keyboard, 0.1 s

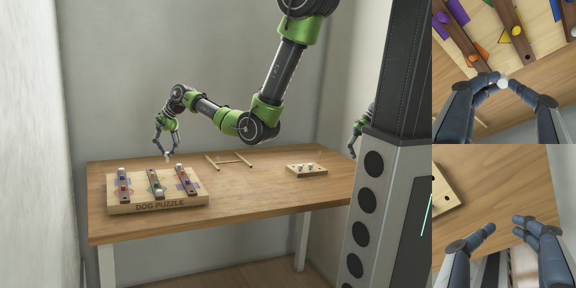R 606 459 1334, 0 100 0, 100 0 2, 27, tips 0 -22 145, 12 21 146, -12 22 146. L -172 445 1257, 1 100 0, -95 1 31, 11, tips 0 15 144, 12 -14 146, -12 -13 146. Base. Camera 563, 1 31 95, 100 -4 0

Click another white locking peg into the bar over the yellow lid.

L> a12 f4 s3 x11
